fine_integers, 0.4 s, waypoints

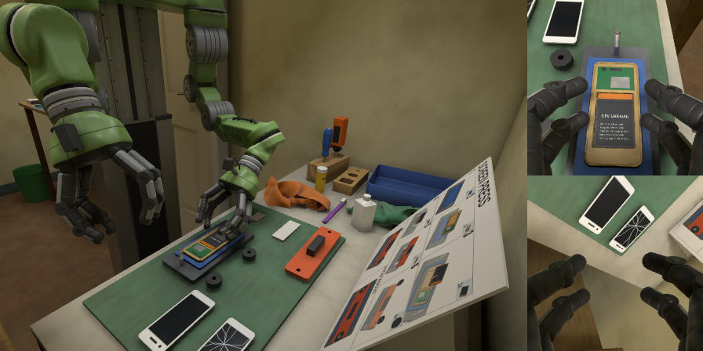R 526 -325 212, 46 5 -88, 59 73 35, 49, tips 18 -33 146, 18 32 147, -18 32 147, -18 -33 147. L 463 -113 69, 6 -76 -65, -100 -8 0, 50, tips 18 33 146, 18 -33 147, -18 -33 147, -18 34 147. Base. Camera 875 -461 430, -57 71 -40, 77 64 4
52627,-32464,21169,9742,25113,3111,4916,1842,-3275,14630,1842,3242,14660,-1842,3242,14660,-1842,-3297,14660,46250,-11252,6893,17902,-16440,8205,4985,1842,3329,14631,1842,-3257,14677,-1842,-3302,14685,-1842,3357,14703,0,0,0

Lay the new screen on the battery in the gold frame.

52643,-32475,21201,9738,25113,3106,4969,1842,-3296,14633,1842,3276,14665,-1842,3277,14665,-1842,-3331,14665,48330,-14619,11111,17836,-16445,8228,4599,1842,3080,14680,1842,-3154,14678,-1842,-3181,14686,-1842,3140,14704,1,5,-1
